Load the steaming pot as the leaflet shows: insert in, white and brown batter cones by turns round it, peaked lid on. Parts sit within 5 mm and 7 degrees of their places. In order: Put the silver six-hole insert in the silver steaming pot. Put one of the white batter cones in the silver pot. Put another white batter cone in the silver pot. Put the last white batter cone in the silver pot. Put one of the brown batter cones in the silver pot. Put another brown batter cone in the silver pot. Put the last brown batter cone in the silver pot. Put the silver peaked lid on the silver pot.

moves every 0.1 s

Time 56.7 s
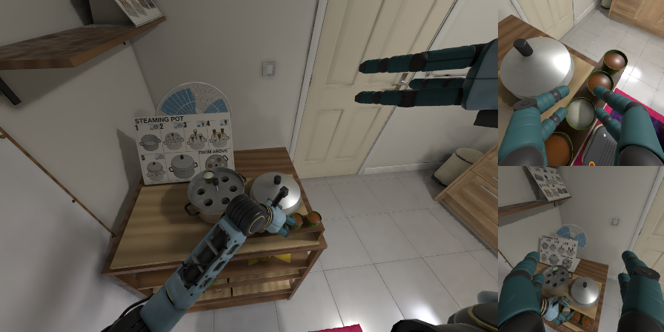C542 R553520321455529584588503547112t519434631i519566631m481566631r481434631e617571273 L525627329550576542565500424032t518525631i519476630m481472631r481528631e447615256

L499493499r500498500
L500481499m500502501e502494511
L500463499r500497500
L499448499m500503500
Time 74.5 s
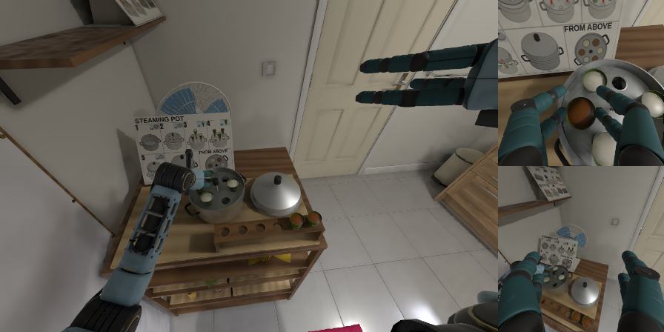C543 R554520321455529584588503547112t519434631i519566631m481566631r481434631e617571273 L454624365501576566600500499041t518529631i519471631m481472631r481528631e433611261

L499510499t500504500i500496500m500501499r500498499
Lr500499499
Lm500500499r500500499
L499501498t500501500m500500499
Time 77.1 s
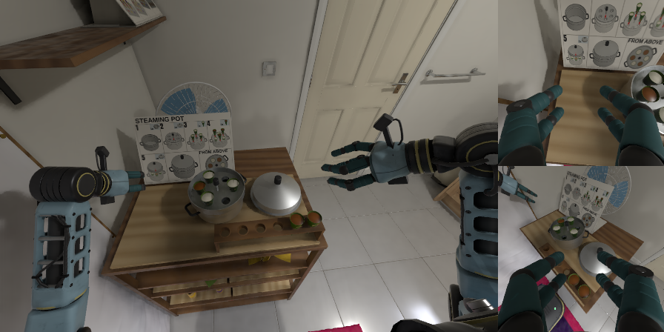C542 R551575330436562545559501581047t519468631i519531631m481531631r481469631e602602262 L408603344489574566599500517051t518534631i519466631m481466631r481534631e416613250

R498566504493484488500
R499567504494484488500
R499567503494484488500e502500493 L498501498
R499567502495486488500e500501494
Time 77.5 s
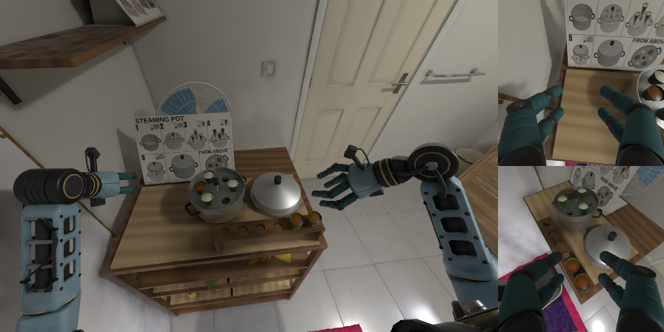C542 R550598331438573528542501591052t519466631i519534631m481534631r481466631e602603257 L405603342488574566598500518051t518534631i519466631m481466631r481534631e415613248

R499566501497489490500 L500501499500499500500
R499561500498492493500
R500551499
R500536498
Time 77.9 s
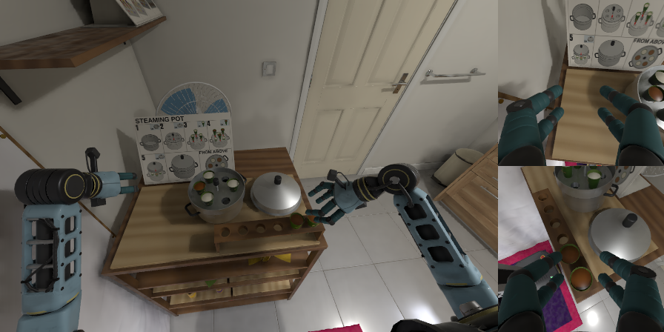C543 R550617332441578521534500594052t519466631i519534631m481534631r481466631e602605253 L405603342487574566598500518051t518534631i519466631m481466631r481534631e415613248

hold
R500508499500500499500 L499501498
hold
hold
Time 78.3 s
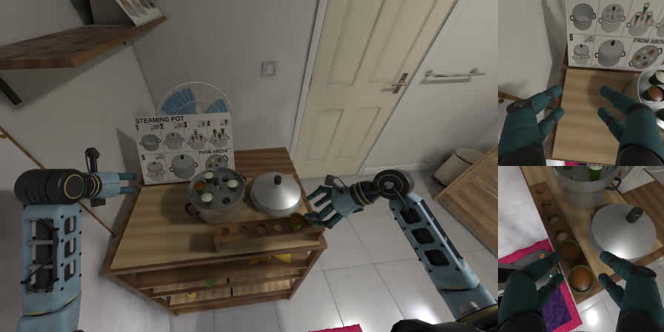C542 R550620332442579521534500594052t519466631i519534631m481534631r481466631e601605251 L405603342487574566598500518051t518534631i519466631m481466631r481534631e415613248

hold
hold
hold
R499501498
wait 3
R500507498
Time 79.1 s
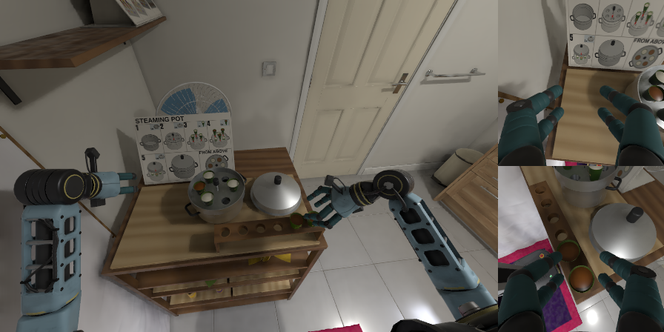C542 R550620331442579521534500594052t519466631i519534631m481534631r481466631e601605251 L405603342487574566598500518051t518534631i519466631m481466631r481534631e415613248

R500513499
R500518499
R500518499t500505500i500495500m500495500r500505500
R500513499e496503498
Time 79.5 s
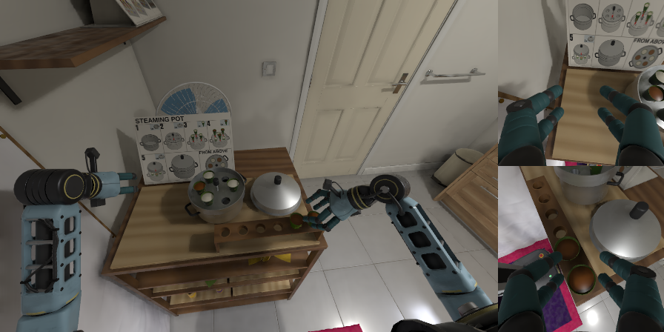C542 R550625332442579521534500594050t519467631i519533631m481533631r481467631e601606249 L405603342487574566598500518051t518534631i519466631m481466631r481534631e415613248

R500508498t500505500i500495500m500495500r500505500
Rt500501500i500499500m500499500r500501500
R499502499t500504499i500494499m500494499r500506499
hold
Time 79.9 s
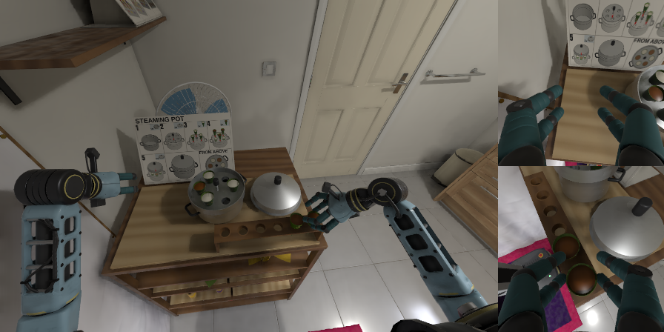C542 R550627331442579521534500594041t519472631i519529631m481530631r481471631e600607249 L405603342487574566598500518051t518534631i519466631m481466631r481534631e415613248

Ri500494499m500494499r500506499
Rt500502500m500494499
hold
R500493499t500498501i500503501m500498500r500501500
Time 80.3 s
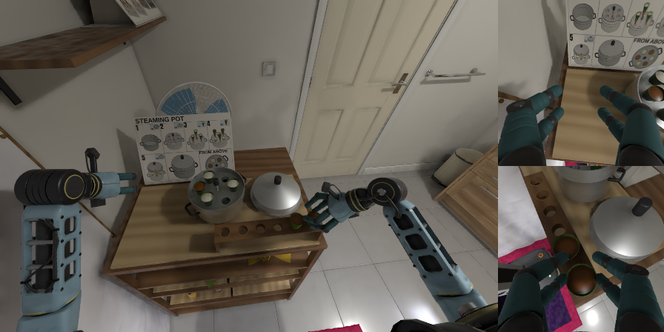C542 R550627332442579521534500594032t519475630i519523630m481528631r481472631e600607249 L405603342487574566598500518051t518534631i519466631m481466631r481534631e415613248

R500480499m500498501r500501501
R500463499
R499448499e509490524
R494439502m500497500e508486535
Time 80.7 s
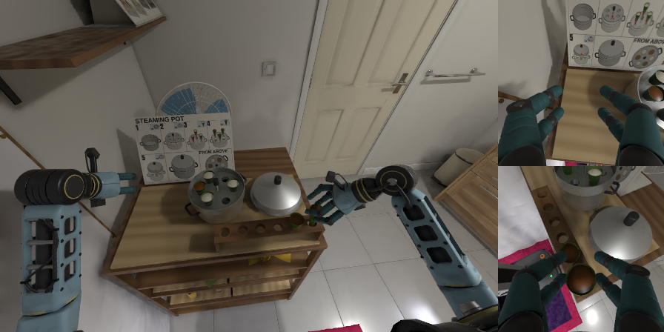C542 R550614332442579521534500594037t519473631i519526631m481529632r481471632e602605252 L405603342487574566598500518051t518534631i519466631m481466631r481534631e415613248

R486438507r500503499e506483546
R473448515m500497499e500481553
R459464524500501500500m500496499r500504499e491483557
R448479531e480487557
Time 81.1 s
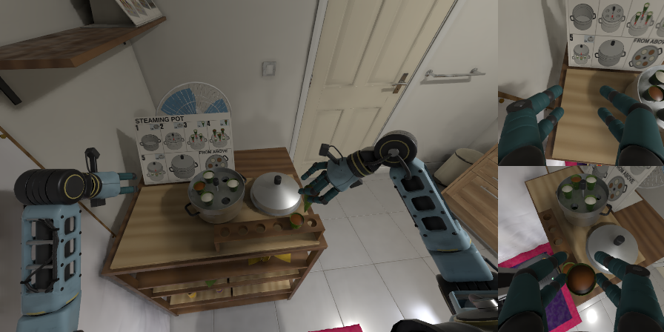C542 R540598337443579521534500594037t519473631i519526631m481528632r481471631e602600268 L405603342487574566598500519051t518534631i519466631m481466631r481534631e415613248

R442489534501502501500e470492555
R440494535501502501500m500496499e462494551
R439496535501502501500r500504499e457495547
R439497535501502501500r500505499e453493544
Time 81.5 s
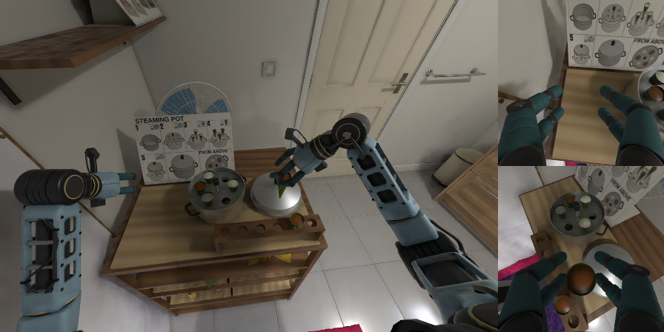C543 R521596350443579521536501593038t519473631i519527631m481528631r481472631e592597285 L405603342487574566598500519051t518534631i519466631m481466631r481534631e415613248

R438497535m500496499e451490540
R438497535502502501500e449487537
R439498536502502500500r500505499e448484533
R439498536m500495499e447481530
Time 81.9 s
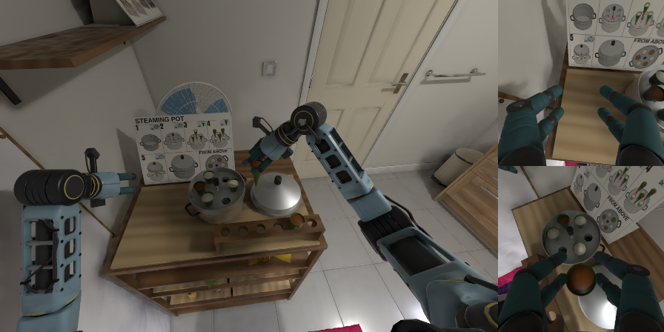C543 R501595362443579522538501593038t519473631i519527631m481528631r481472631e575594298 L405603342487574566598500519051t518534631i519466631m481466631r481534631e415613247

R439498536501502500500r500506499
R439499535
R440503534502502500500
R448510529502502500500r500506499
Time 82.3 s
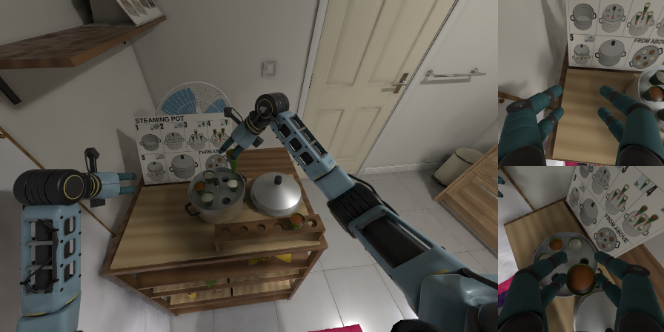C543 R481594374444580523539501592038t519473631i519527631m481528631r481472631e558585306 L405603342487574566598500519051t518534631i519466631m481466631r481534631e415613247

R462519521m500494498
R478521512
R490516505 L502500499
Rm500494499r500507499
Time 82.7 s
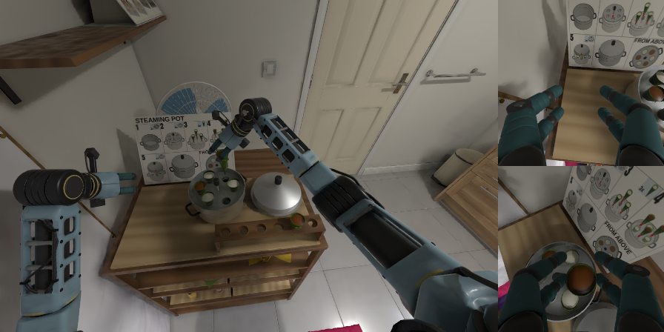C543 R474600379444579524540500592038t519473631i519527631m481528631r481472631e549581308 L405603342487574566598500518051t518534631i519466631m481466631r481534631e415613247

hold
hold
Rm500493499
Rr500507499
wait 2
R502501498
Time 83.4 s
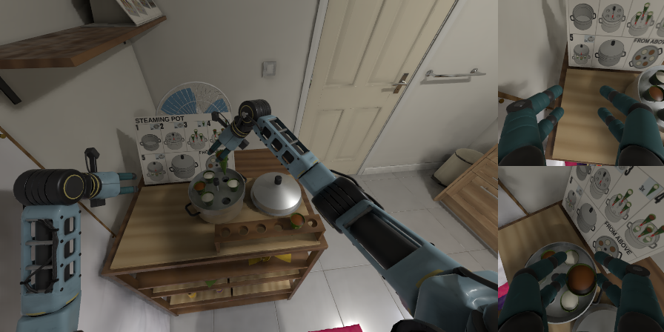C543 R473600379444579525540500592038t519473631i519527631m481528631r481472631e549582308 L405603342488574566598500518051t518534631i519466631m481466631r481534631e415613248

Rm500492499
hold
R501500499r500508498
Rm500492499
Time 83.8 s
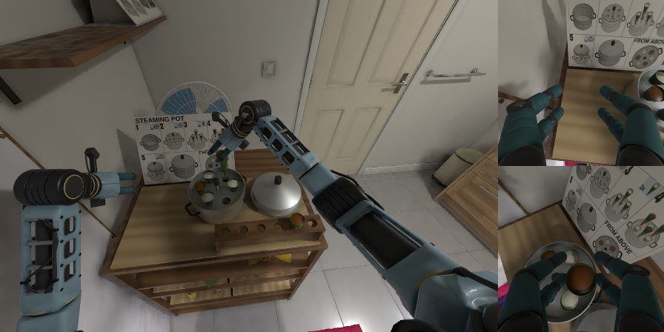C543 R474601379444579525540500592038t519473631i519527631m481528631r481472631e549582307 L405603342488574566598500518051t518534631i519466631m481466631r481534631e415613248

hold
hold
R502510499
R502521500
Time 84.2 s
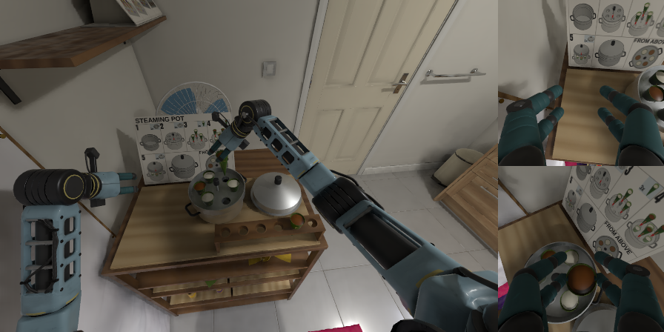C543 R473601379444579525540500592038t519473631i519527631m481528631r481473631e549582307 L405603342488574566598500518051t518534631i519466631m481466631r481534631e415613248

R502535500m500491498e498512494
R502542500e497515492
R502547499 Le496497502
R501545499t500498500i500503500m500493498r500506498
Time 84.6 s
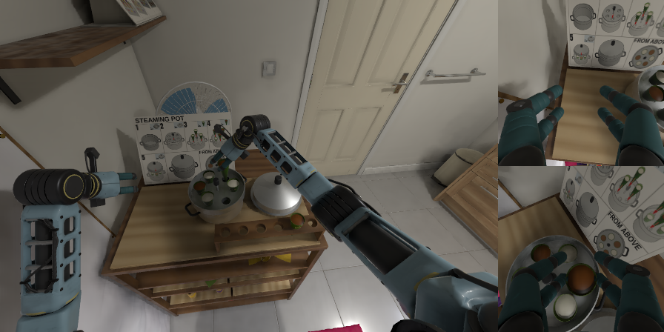C543 R474613380444579524540500592038t519473631i519527631m481528631r481472631e549587305 L405603342487574566598500519051t518534631i519466631m481466631r481534631e415613248

R501537498
R501528498i500502500
R501517498m500494499r500506499
R501509499t500496500i500504500m500498499r500502499
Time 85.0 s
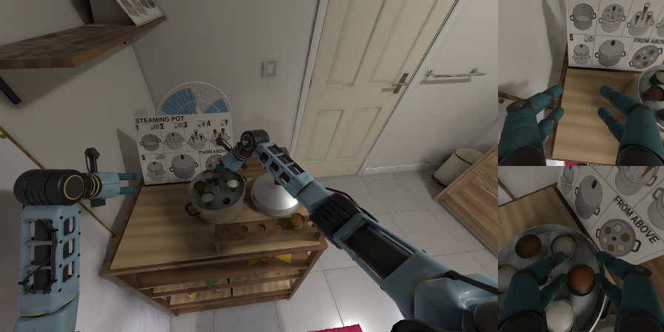C543 R474624379444579524540500592042t519471631i519529631m481527631r481472631e549590303 L405603342488574566598500518051t518534631i519466631m481466631r481534631e415613247

R501504499m500499499
Ri500503500m500499499r500501499
Rt500499500m500500499r500501500
Rm500501500r500499500
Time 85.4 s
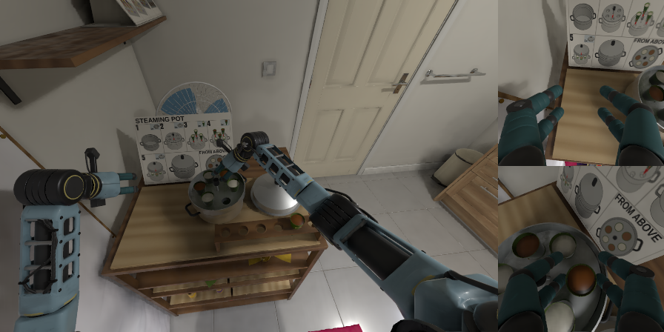C543 R474625380444579525540500592048t519468631i519532631m481529630r481471630e549590303 L405603342488574566598500518051t518534631i519466631m481466631r481534631e415613247

hold
Rr500499500
Rm500502500r500498500
hold
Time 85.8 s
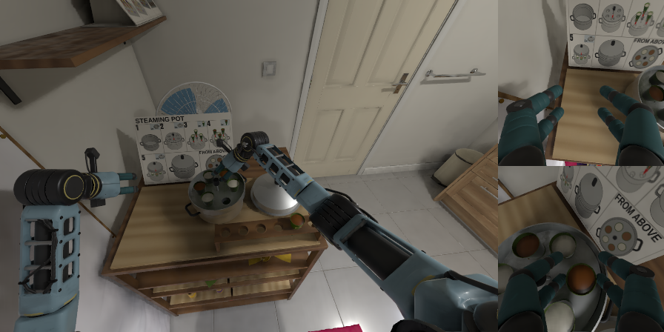C543 R474625380444579525540500592048t519468631i519532631m481530631r481470630e549590303 L405603342488574566598500518051t518534631i519466631m481466631r481534631e415613247

Rr500498500
hold
R501494499
R501481499
R507469494
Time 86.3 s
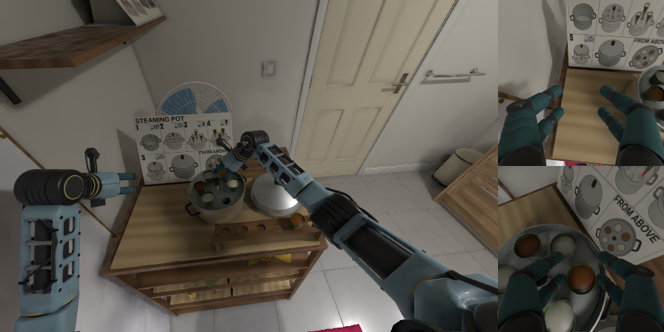C543 R474623380444579525540500592048t519468631i519532631m481531630r481468630e549590303 L405603342488574566598500518051t518534631i519466631m481466631r481534631e415613247

R517460485
R531466475500501501500e533512495
R543480466500502501500e543521486
R551495460t500498500i500502500m500503500r500498500e549526478
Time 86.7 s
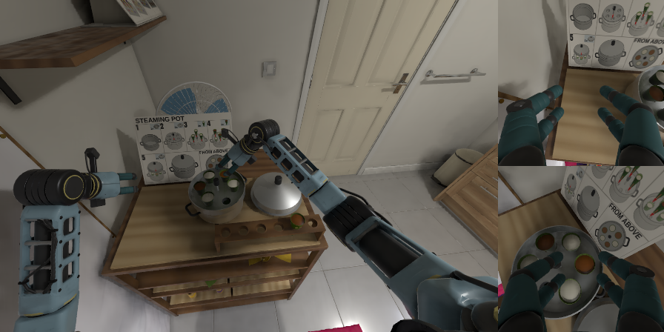C543 R482612373444579526541499591048t519468631i519532631m481531630r481468630e559593302 L405603342488574566598500518051t518534631i519466631m481466631r481534631e415613247

R554503457499503500500e552524473
R554507456e552520469
R554507456499503499500e552516466
R554508456e552511463
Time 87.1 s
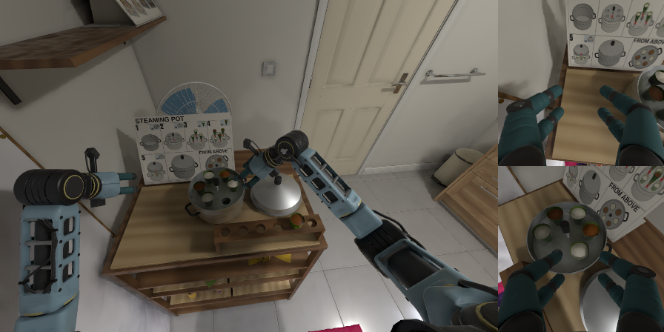C543 R499613359445578528545499590052t519466631i519534631m481534630r481467630e576601291 L405603342488574566598500518051t518534631i519466631m481466631r481534631e414613247

R555508456499502499500e552506460
R554508455499502500500e552501457
R554507455499503500500e551495453
R554508456e550489450
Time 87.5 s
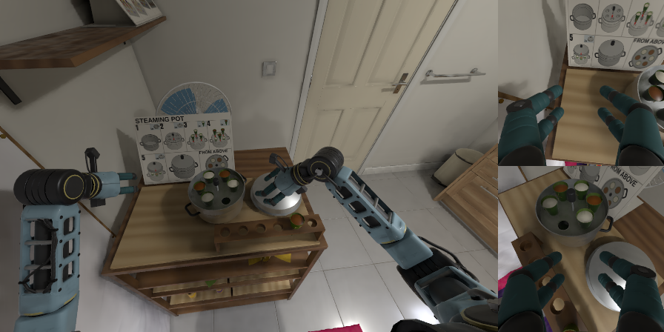C543 R517614345445578530548499588052t519466631i519534631m481534630r481467630e594603276 L405603342488574566598500518051t518534631i519466631m481466631r481534631e414613248

R554508456499502499500e547484446
R547511461
R536515469
R523516479
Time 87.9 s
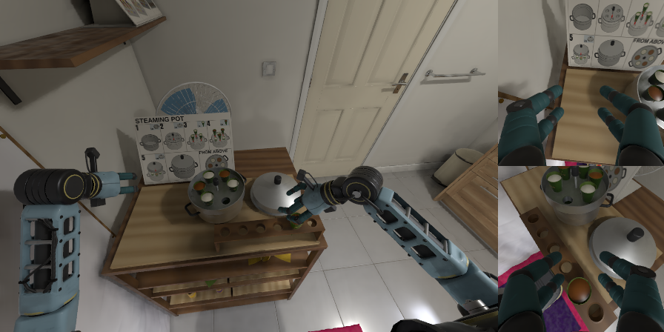C542 R533617333446578531549499587052t519466631i519534631m481534630r481467630e607598258 L405603342488574566598500518051t518534631i519466631m481466631r481534631e414613248

R512512489
hold
R502503498
hold
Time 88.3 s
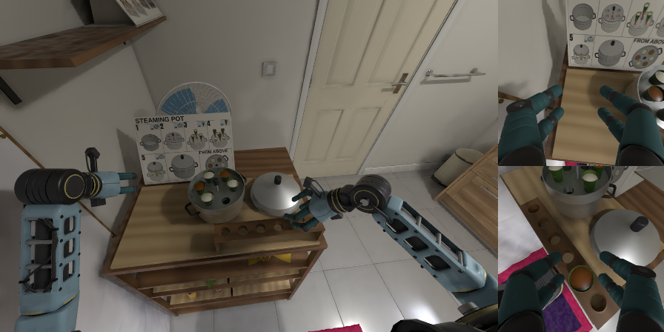C543 R536620330447579531549499587052t519466631i519534631m481534630r481467630e609597253 L405603342487574566598500518051t518534631i519466631m481466631r481534631e414613248

hold
hold
hold
R499501499
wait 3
R499507499
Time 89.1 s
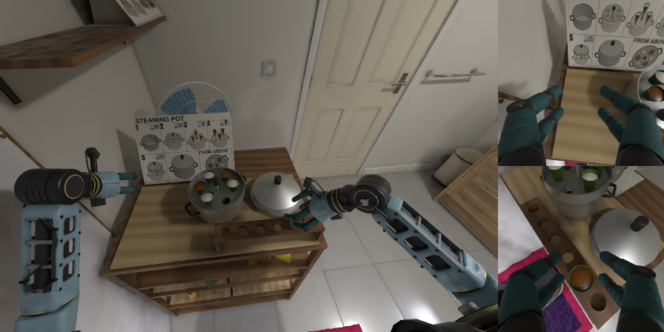C542 R536620330447579531549499587052t519466631i519534631m481534630r481467630e609597253 L405603342487574566598500518051t518534631i519466631m481466631r481534631e414613248

R498514500
R498518500
R499518500t500505500i500495500m500495500r500504500
R500513499r500504500
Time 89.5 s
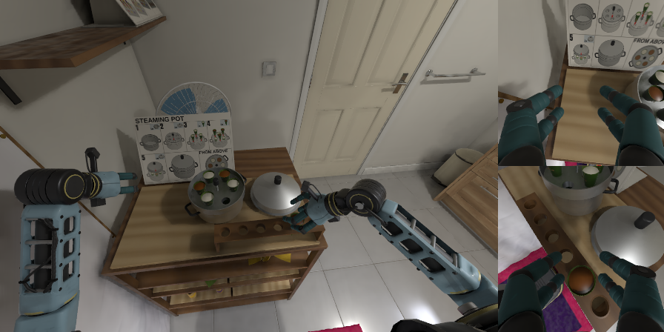C542 R535625331447579531549500587050t519467631i519533631m481533630r481467630e608598253 L405603342487574566598500518051t518534631i519466631m481466631r481534631e414613248

R500508499t500505500i500495500r500504500
R500504499t500501500i500499500m500500501r500500501
Rt500504500i500494500m500494500r500506500
Ri500494499
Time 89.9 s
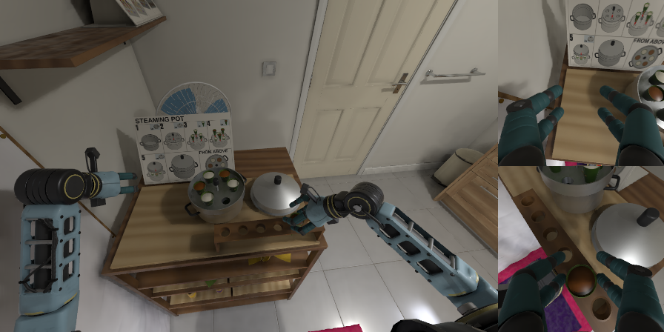C542 R535627331447579531549499587041t519471631i519528631m481530631r481471631e608598252 L405603342487574566598500518051t518534631i519466631m481466631r481534631e414613248

Rt500504499i500494499m500494499r500506499
Rt500499500i500501500m500499500r500501500
Rt500499500
R500494498i500503501m500498500
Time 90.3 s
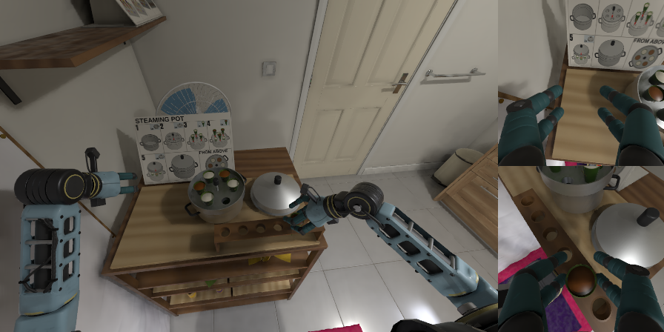C542 R535627331447579531549499587036t519473631i519526631m481529631r481472631e608598252 L405603342487574566598500518051t518534631i519466631m481466631r481534631e414613248

R500482498
R500465499m500497500r500502500e503494513
R499450499
R495441501500501500500m500497500r500503500
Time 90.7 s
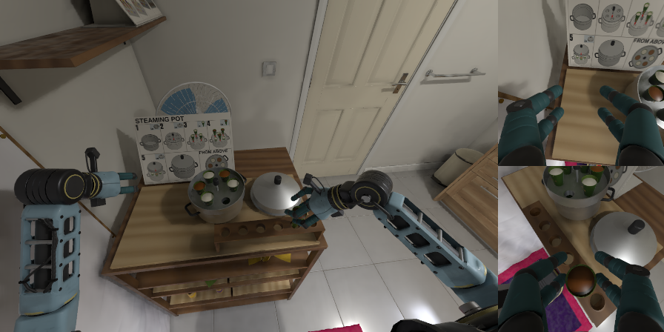C542 R535615331447579531549499587038t519473631i519527631m481528631r481471631e609597255 L405603342487574566598500518051t518534631i519466631m481466631r481534631e414613248

R487439504500502500500
R474446509500505500500e489489553
R459461515500508501500m500496500e475496560
R447476519500511501500m500496499r500504499e460504562
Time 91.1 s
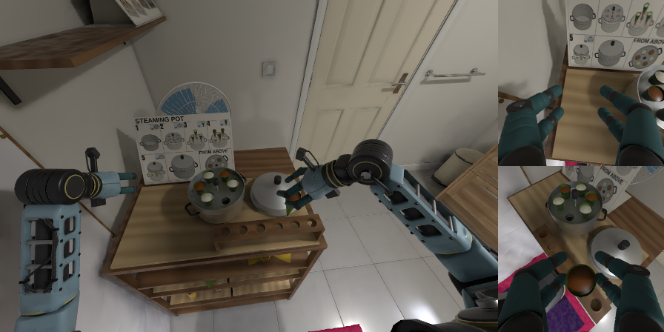C542 R526599334449579534555500583038t519473631i519527631m481528632r481472631e607593270 L405603342487574566598500519051t518534631i519466631m481466631r481534631e414613248

R440487522500513501500e449508559
R436492522500514500500e441508555
R435494522501514500500m500496499e436505549
R435495522501514500500e434501542
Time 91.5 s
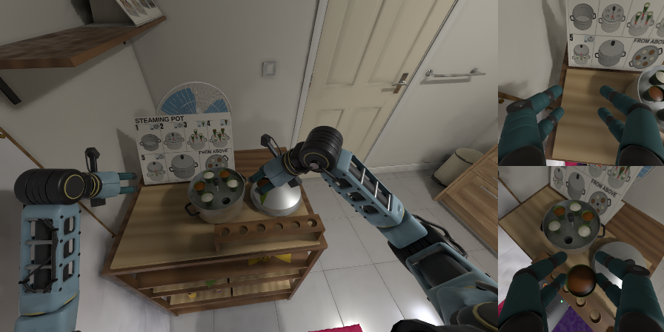C543 R506595343455580541568500574038t519473631i519527631m481528631r481472631e589596289 L405603342487574566598500519051t518534631i519466631m481466631r481534631e414613248

R435496522502514501500r500505500
R435499522501514501500
R436503522501513501500m500495499r500505499
R445510519501510501500e452487519
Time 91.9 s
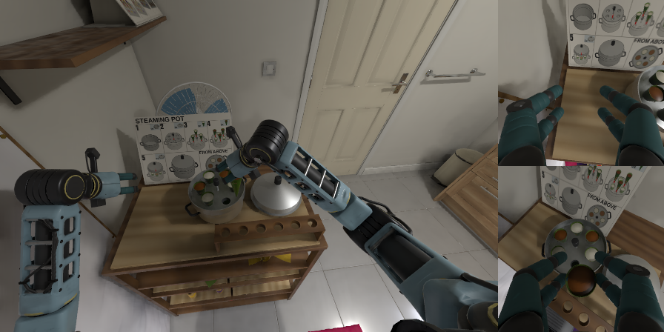C543 R485595351462580547578500562038t519473631i519527631m481528631r481472632e568594300 L405603342487574566598500519051t518534631i519466631m481466631r481534631e414613247

R460518513e472490511
R478520507r500505499
R491516502501501501500
hold
